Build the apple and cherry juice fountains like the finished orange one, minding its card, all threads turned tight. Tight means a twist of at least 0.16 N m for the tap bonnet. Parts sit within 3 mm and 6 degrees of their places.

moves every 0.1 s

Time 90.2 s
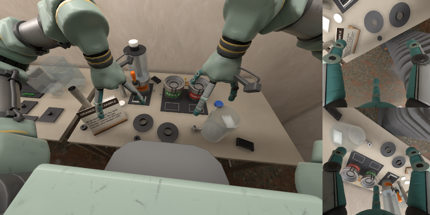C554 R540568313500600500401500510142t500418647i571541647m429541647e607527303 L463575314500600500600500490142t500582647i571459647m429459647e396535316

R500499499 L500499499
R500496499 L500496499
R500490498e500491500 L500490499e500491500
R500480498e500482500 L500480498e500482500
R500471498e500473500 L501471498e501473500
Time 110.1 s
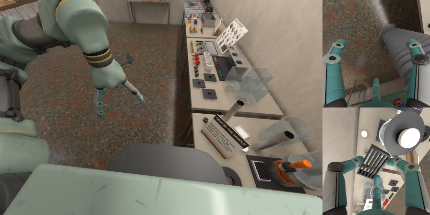C554 R686570283500600500407500537057t500459647i529519646m471519646e637509231 L463574315500600500600500490142t500582647i571459647m429459647e395535316

R467504559501490500500
R457505551501490500500t500508499i497495499e497498526
R445505538501491500500t500509499m503495499
R438505524501491500500
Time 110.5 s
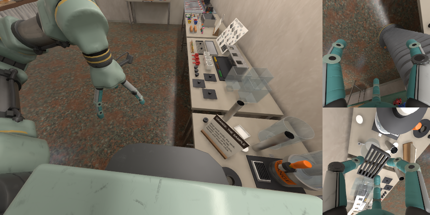C554 R671573302500600500403500525057t500459647i529520646m471520646e636508241 L463574315500600500600500490142t500582647i571459647m429459647e395535316

R433505509501491500500t500508498
R431504497501491500500t500507499i499496500m501496500
R431505487501492500500t500506499i501497500m499497500
R432506481500492500500t500505499e501500475
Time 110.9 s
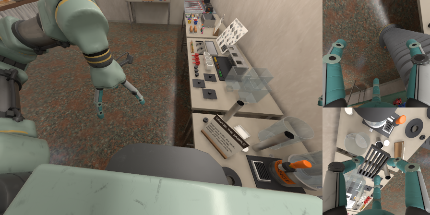C554 R648575302500600501401500515058t500459647i529520646m471520646e635506234 L463574315500600500600500490142t500582647i571459647m429459647e395535316

R433511479500492501500i501497500m499498500
R435518478500492501500
R440527480500493501500i500496500m500497500
R445536481500493500500t500506499i499496499
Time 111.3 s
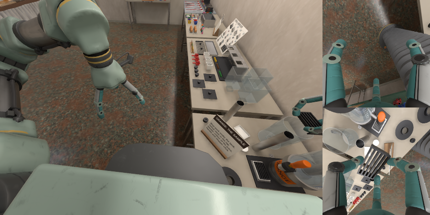C554 R629581296500600501400500507058t500459647i529520646m471520646e637508227 L463574315500600500600500490142t500582647i571459647m429459647e396535316

R452545484500494500500m501496500
R460553486500494500500
R470559489500495501500i500497500m500497500
R479562492500495501500
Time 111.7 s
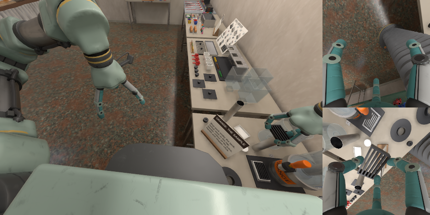C554 R614601292500600500400500499058t500459647i529520646m471520646e641517230 L463574315500600500600500490142t500582647i571459647m429459647e396535316

R487559494500496501500t500505499i501497500
R492551496500497500500m499498500
R496533497500498500500i501498500
hold
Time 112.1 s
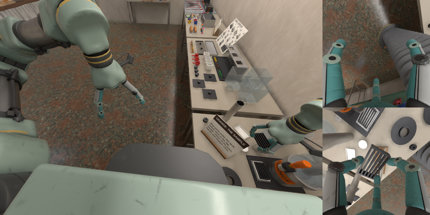C554 R611618291500600500400500496058t500459647i529520646m471520646e644529235 L463574315500600500600500490142t500582647i571459647m429459647e395535316

R499503498i500497500m500497500
Rt500506499m500497499
hold
hold
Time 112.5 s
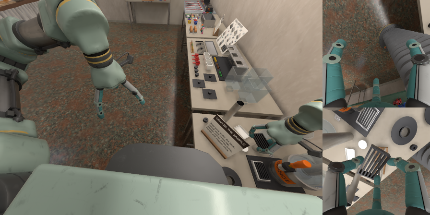C554 R612618291500600500400500496058t500459647i529520646m471520646e644530235 L463574315500600500600500490142t500582647i571459647m429459647e396535316

hold
Rt500507499i499496499m501496500
R500498499i498496499m502496500
hold
R500498498m501496500
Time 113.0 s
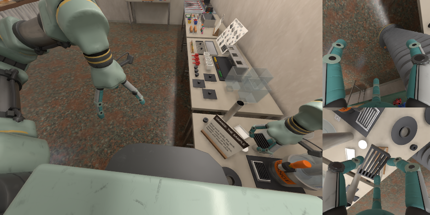C554 R612618291500600500400500496058t500459647i529520646m471520646e644530235 L463574315500600500600500490142t500582647i571459647m429459647e395535316

R500498498t500506499i500497500m499497500
Rt500505499i501498500
Rt500504499i502498500m498498500
Ri502498500
Ri501498500 B502501499
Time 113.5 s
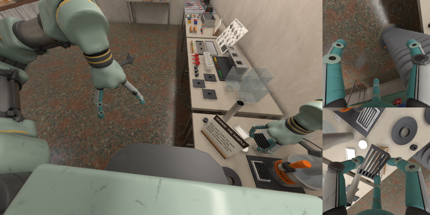C554 R612618291500600500400500496059t500459647i530520646m470520646e644530235 L463574315500600500600500490142t500582647i571459647m429459647e396535316

Rt500507499i498496499m502496499 B507504494
Rt500509498i496495498m504495498 B515507486
B523511478
Ri497495499 B531515472
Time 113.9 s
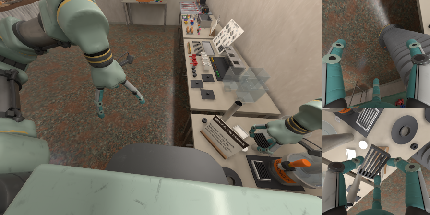C554 R612618292500600501400500496057t500459647i529520645m472520645e644530238 L463574316500600500600500490142t500582647i571459647m429459647e395535318

Rt500508499i498496500m502496500 B538519466
B544521460
Rm501495500 B548523455
Rt500506499i499496500m500496500 B552524451
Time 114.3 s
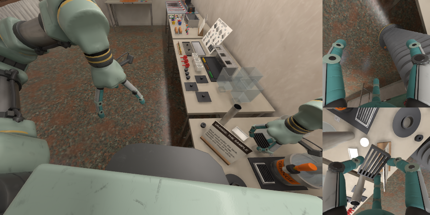C554 R612618291500600500400500496057t500460647i529520646m471520646e645530236 L463575316500600500600500490142t500582647i571459647m429459647e396535316

Rt500505499i500497500m499497500 B556525449
Ri501497500m499498500 B558526448
Rt500504499i502498500m498498500 B558527447
B557526447
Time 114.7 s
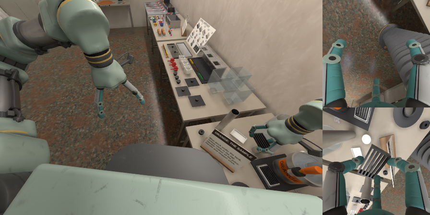C554 R612618291500600500400500496058t500459647i529520646m471520646e644530235 L463574315500600500600500490142t500582647i571459647m429459647e396535316

Rt500503499i502498500m498498500 B555525449
Rt500505499i501497499m499497499 B552524453
Rt500507499i498496499m502496499 B547523457
Rt500509498i495494498m505494498 B542520461
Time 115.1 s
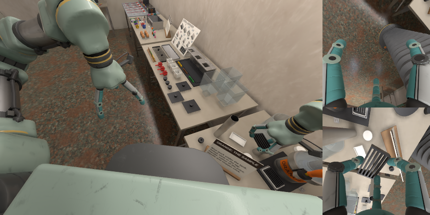C554 R612618290500600500400500496058t500459647i529520646m471520646e645530234 L463574314500600500600500490142t500582647i571459647m429459647e396535315

Rt500512498i492493498m508493498 B536517466
Rt500511498i493493498m507494498 B529514473
Rt500510498i496495499m504495499 B521511480
Rt500508499i499496500m501496500 B514507487
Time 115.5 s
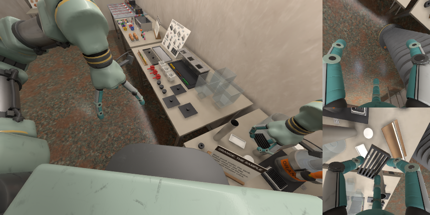C554 R612618290500600500400500496056t500460647i528519645m473520646e644530233 L463575314500600499600500490142t500582647i571459647m429459647e396535316

Rt500506499i501496500m499497500
Rt500505499i502497500m498497500
Rt500504499i502497500m497497500
Ri502498500m497497500
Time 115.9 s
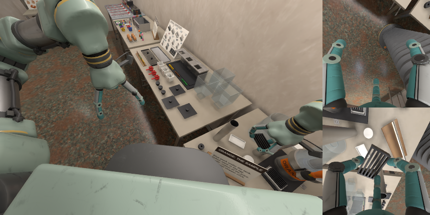C554 R612618290500600500400500496058t500459647i529520646m471520646e644530235 L463574314500600500600500490142t500582647i571459647m429459647e395535316

Ri503498500m497498500
Rt500506499i501497500m499497500
Rt500508498i498495499m503495499
Rt500510498i494493498m506494498
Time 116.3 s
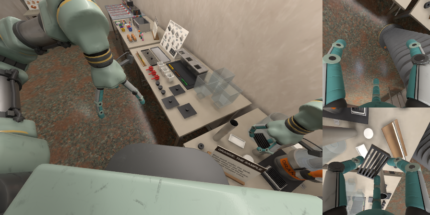C554 R612618291500600500400500496058t500459647i529520646m471520646e644530235 L463574315500600500600500490142t500582647i571459647m429459647e396535316

hold
Rt500509499i497494499m503495499
Rt500507498i498496499m502496499
Rt500507499i499497500m501497500
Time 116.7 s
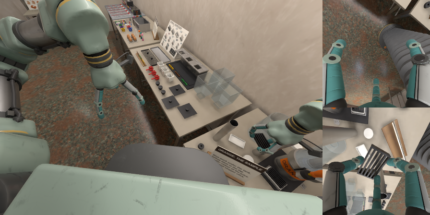C554 R612618291500600500400500496057t500459647i528519646m471520646e644530235 L463574315500600500600500490142t500582647i571459647m429459647e395535316

Rt500506499i500497500m499497500
R499492499500498500500m500497500
R499480498500495500500
R499476498500494500500
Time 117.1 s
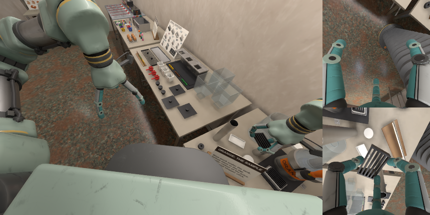C554 R612617291500600500400500495058t500459647i529520646m471520646e644528234 L463574315500600500600500490142t500582647i571459647m429459647e395535316

R499481498
hold
hold
hold
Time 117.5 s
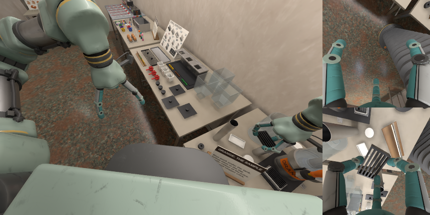C554 R612612291500600500401500490058t500459647i529520646m471520646e643525234 L463574315500600500600500490142t500582647i571459647m429459647e396535316

hold
hold
Re504514497
Re506528495
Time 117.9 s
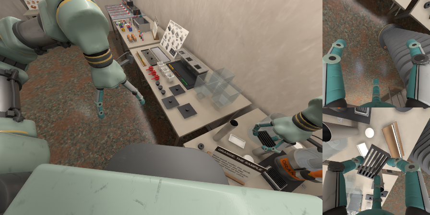C554 R612612291500600500400500490058t500459647i529520646m471520646e643526233 L463574315500600500600500490142t500582647i571459647m429459647e395535316

Re508540492
Re507543492
Re505543494
Re504542495
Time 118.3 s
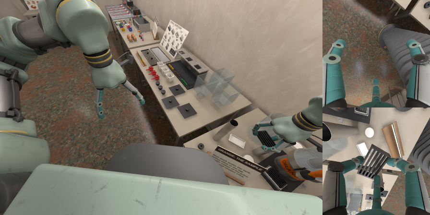C554 R612612291499600500400499490058t500459647i529520646m471520646e646539230 L463574315500600500600500490142t500582647i571459647m429459647e395535316

Re502533497
hold
hold
hold
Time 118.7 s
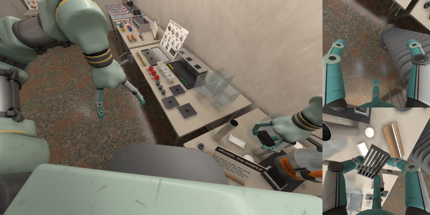C554 R612612291500600500400500490058t500459647i529520646m471520646e646547230 L463574315500600500600500490142t500582647i571459647m429459647e395535316

hold
R498511498500495500500
R497526499500489500500e499534503
R496543500500479500500e497546504
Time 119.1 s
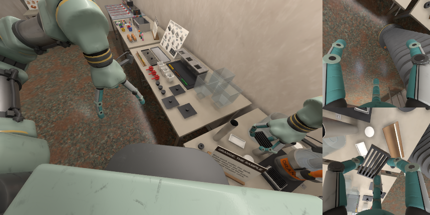C554 R611617291499600500401499483058t500459647i529520646m471520646e646553230 L463574315500600500600500490142t500582647i571459647m429459647e396535316

R496552501500471499500e496542505
R496558501500464499500e494544505
R497560500501461499500e493539503
R498559499501462500500
